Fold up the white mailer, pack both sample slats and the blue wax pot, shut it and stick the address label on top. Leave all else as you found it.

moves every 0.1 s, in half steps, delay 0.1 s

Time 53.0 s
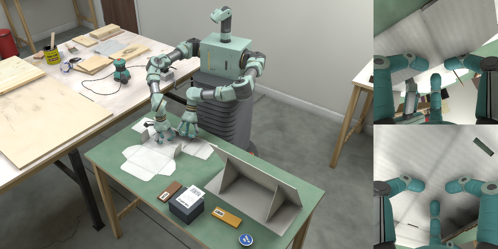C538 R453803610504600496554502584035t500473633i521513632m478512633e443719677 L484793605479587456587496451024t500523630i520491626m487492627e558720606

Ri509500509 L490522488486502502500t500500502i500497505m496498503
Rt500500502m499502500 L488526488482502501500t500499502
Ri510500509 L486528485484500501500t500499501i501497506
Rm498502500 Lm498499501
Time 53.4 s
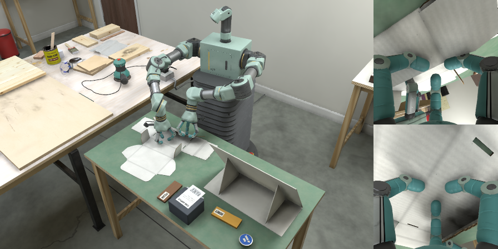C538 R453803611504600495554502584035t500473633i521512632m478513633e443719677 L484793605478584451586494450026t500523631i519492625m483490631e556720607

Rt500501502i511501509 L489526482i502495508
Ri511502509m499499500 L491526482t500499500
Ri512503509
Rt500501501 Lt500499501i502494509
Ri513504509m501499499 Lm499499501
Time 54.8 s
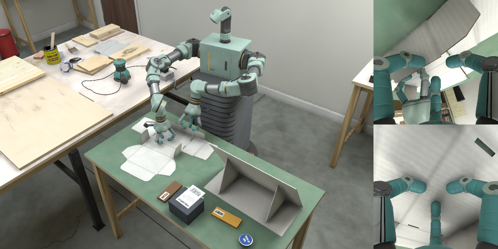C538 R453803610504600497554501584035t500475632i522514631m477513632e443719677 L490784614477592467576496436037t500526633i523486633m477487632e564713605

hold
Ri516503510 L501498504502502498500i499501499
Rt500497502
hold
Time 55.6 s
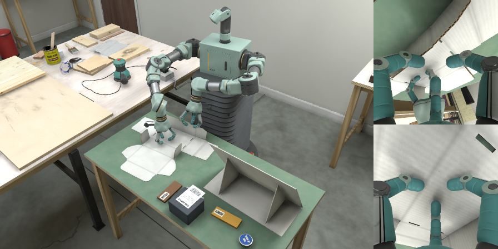C538 R453802610504600497554500584039t500472634i525513635m477513633e444718677 L491782616478593471573496432037t500526633i523486633m477487632e566711605

Ri512502506 L499496504
Rt500502498i511502505
R494514509498500498500i511502504 L506490515503506496500
R491522515497502495500i510502504 L514482535508516491500t500501500i501500500m499499500
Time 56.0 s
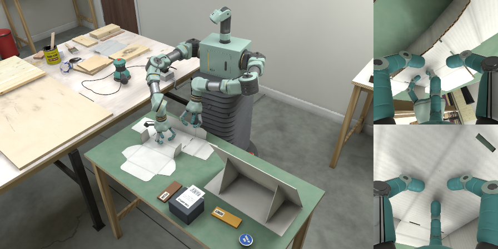C538 R453801609504600497554500584039t500472633i525514636m477513633e444718677 L491782616478593471573496432037t500526633i523486633m477487632e566711605

R490518521i510502504 L526474547511530486500t500507502i508496504m492495505
R494506523496504497500i510502504 L537474545511540482500t500511509i512493512m488493512
R498498526 L542482525507548481500t500516513
R503496529496502501500i512506505 L544492501501552482500t500512511i510494509m490495509
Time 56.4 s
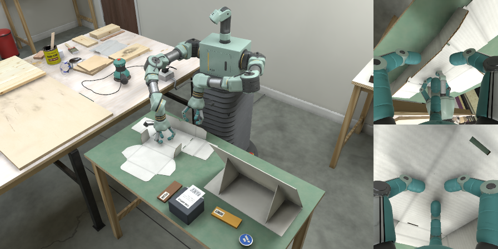C538 R453802612505600496555501583036t500473632i523510633m477513633e441718679 L496779623481596480559495420056t500535638i532482640m468481640e567708605

R507498532i511506504 L543500485497556483500i505497504
R510500534495502503500i508505503 L543504477492558485500
R510500534i506505503 L541504476492560486500m499499501
R510500534497500504500i504504502 L539504476490560486500t500501499
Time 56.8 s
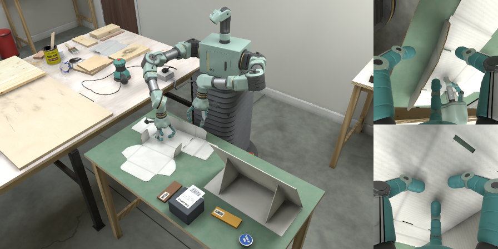C538 R453801616504600493556503583041t500473632i530512635m477513633e437715683 L503779621485597483530488405073t500544647i539477646m461478646e574705604

R510500534497500504500i502504502 L537504476492560486500t500501500
R512500535495500503500i500503501 L534504477490560486500
R511502532i499503500 L532504479492558486500e526486500
R511506530i497503500 L530504481490558486500e522482502
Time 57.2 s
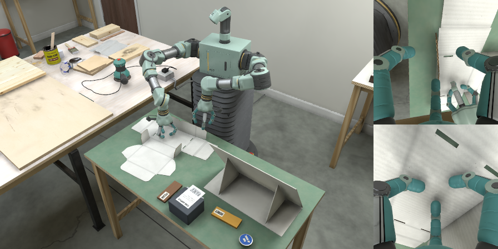C538 R455801621502600492556506583041t500473632i529513635m477513633e435712686 L509780617486598483494482402074t500545647i539477646m461477647e580703603

R510514524498500502500i496503500 L527506482492558488500e518486503
R511520520 L525508482492556488500
R509526516i497504501 L520522487493544491500
R508530512 L514538490495528493500
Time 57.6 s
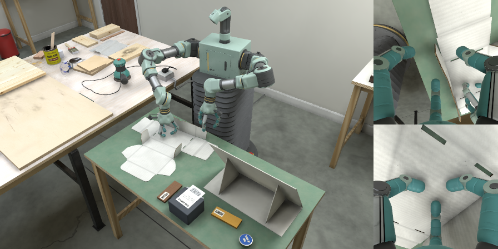C538 R456802624500600490556508583037t500473632i524511631m477513633e433711688 L514781613488598483460480410074t500545647i539477646m461477647e584700604

R507536509 L509556495
R505542507 L503566496
R505544507i499508506m500502501 L500556498
Ri499509507m500503502 L498534498
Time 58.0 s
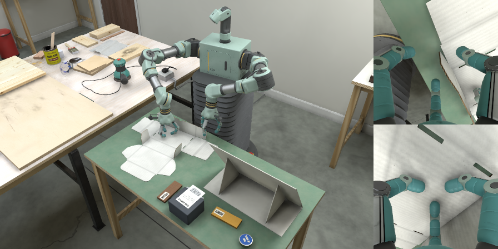C538 R457803624500600490556508583036t500473632i524510628m477511630e433712688 L515790613488598483452479415074t500545647i539477646m461477647e584704603

Ri499510508m500503503
Rt500500501i499510509
Ri499511510m500504504
Rt500500502i499512511m500504505
Ri499513511
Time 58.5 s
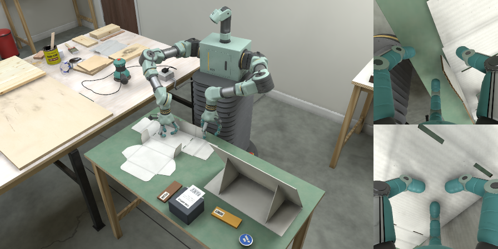C538 R456803624500600491556508583036t500474632i524510628m477512630e433712688 L515793612488598482453479414074t500545647i539477646m461477647e583707602

Ri499514512
Rm501505505 L500500498
Ri500515511
Ri500515511m501505505
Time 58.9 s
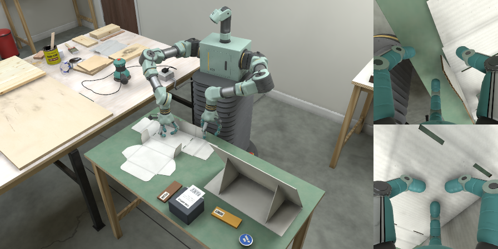C538 R456803624500600491556508583036t500474633i523511630m476513632e433712688 L515793612488598482453479414074t500545647i539477646m461477647e583707602

Rt500500499i500515510
Ri500516510
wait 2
R509544508i500516510 L501516492
R509540506i500517509 L505530483
Rm501504504 L505530468
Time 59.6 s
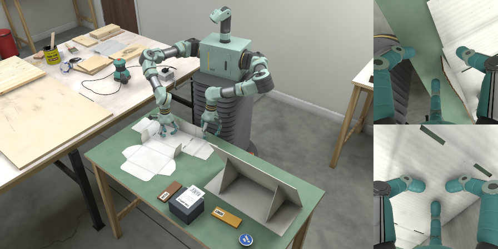C538 R456802624500600491556508583036t500474633i523512631m477513633e433712687 L515794612488598482453479414074t500545647i539477646m461477647e583708602

L503516458
R511540508 L494500450
Ri499516509m500503503 L486494451
L474494451
